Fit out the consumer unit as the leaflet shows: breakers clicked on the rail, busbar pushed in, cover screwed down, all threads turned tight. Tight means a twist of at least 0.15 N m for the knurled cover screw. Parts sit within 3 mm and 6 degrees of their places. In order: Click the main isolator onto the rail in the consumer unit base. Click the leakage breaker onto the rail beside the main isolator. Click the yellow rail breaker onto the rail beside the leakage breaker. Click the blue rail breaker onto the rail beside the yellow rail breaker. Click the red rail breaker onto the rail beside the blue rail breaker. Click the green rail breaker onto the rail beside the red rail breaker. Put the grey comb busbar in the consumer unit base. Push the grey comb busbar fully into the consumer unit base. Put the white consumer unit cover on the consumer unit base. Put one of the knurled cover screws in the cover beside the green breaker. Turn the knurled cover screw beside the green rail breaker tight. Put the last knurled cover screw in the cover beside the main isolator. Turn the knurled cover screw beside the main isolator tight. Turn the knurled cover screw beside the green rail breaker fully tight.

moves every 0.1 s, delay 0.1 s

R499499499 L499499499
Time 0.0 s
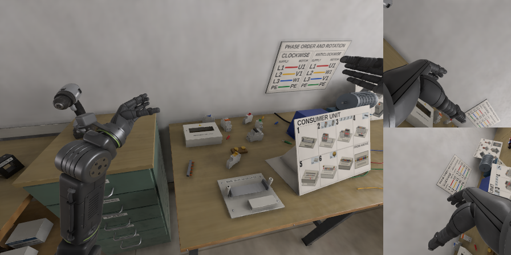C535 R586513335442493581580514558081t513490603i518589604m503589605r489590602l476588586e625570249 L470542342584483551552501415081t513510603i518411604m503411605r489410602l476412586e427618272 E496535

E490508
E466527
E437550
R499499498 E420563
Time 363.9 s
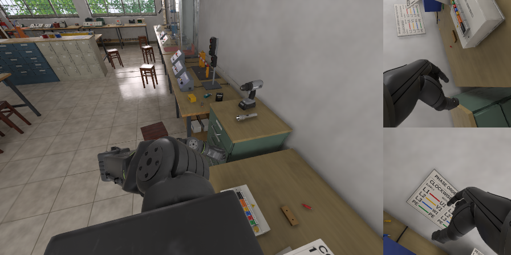C542 R642582187546589509587454516042t513502604i513577605m505537563r492534556l482533550e558561118 L543650360553563556427500568024t512486604i512435605m506463562r492466555l482467550e442598319 E579542

hold
hold
hold
hold
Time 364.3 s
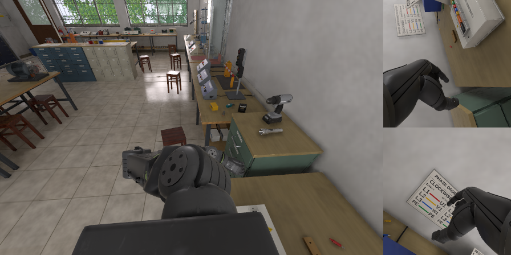C540 R635582170546589503588454506042t513502604i513577605m505537563r492534556l482533550e544562111 L558650353560563550436500577024t512486604i512435605m506463562r492466555l482467550e453599324 E586540

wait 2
B499502498
B495506495
B491512490
B486519486
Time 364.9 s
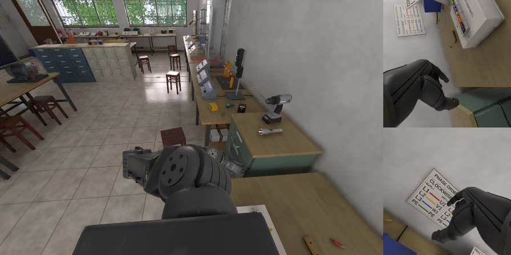C540 R635583170546589503589454506042t513502604i513577605m505537563r492534556l482533550e544562112 L558650353559563550436500577024t512486604i512435605m506463562r492466555l482467550e452599325 E586540

B482525481
B478531477
B475536472
B471540468
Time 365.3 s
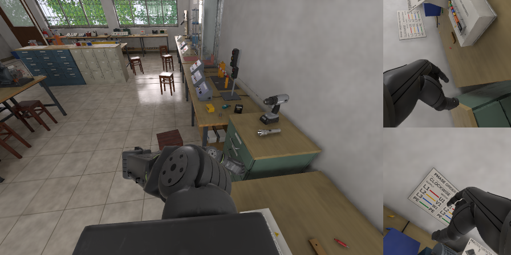C540 R635582170546589503588453506042t513502604i513577605m505537563r492534556l482533550e546561110 L558650353559563550436500577024t512486604i512435605m506463562r492466555l482467550e453599323 E586540

B468545465
B466549463
B464552460
B462555457
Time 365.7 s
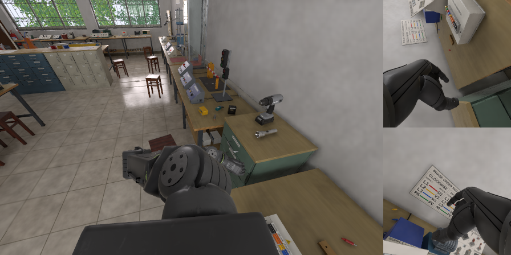C540 R635583170546589503588454506042t513502604i513577605m505537563r492534556l482533550e548561110 L558650353560563550436500577024t512486604i512435605m506463562r492466555l482467550e453599322 E586540

B460558456
B459560455
B459560454
B459560453
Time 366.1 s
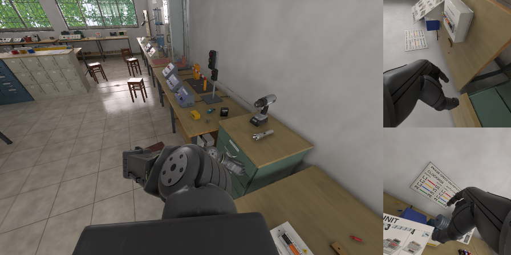C540 R635583170546589503588454506042t513502604i513577605m505537563r492534556l482533550e549562109 L558650353560563550436500577024t512486604i512435605m506463562r492466555l482467550e454599321 E586540

B459560454
B459559455
B460557456
B462555458
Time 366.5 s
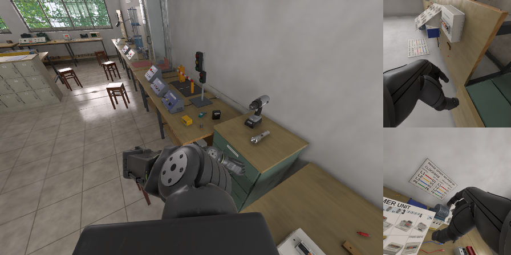C540 R635582170546589503588453506042t513502604i513577605m505537563r492534556l482533550e549562109 L558650353560563550436500577024t512486604i512435605m506463562r492466555l482467550e454599321 E586540

B464552460
B467548463
B469544466
B472539470
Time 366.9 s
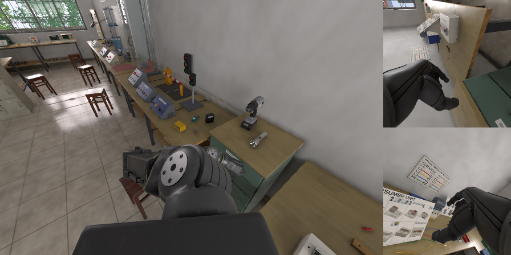C540 R636582170547588503588453506042t513502604i513577605m505537563r492534556l482533550e544562110 L558650353560563550436500577024t512486604i512435605m506463562r492466555l482467550e454599324 E586540

B476534473
B480529477
B483523482
B487517487
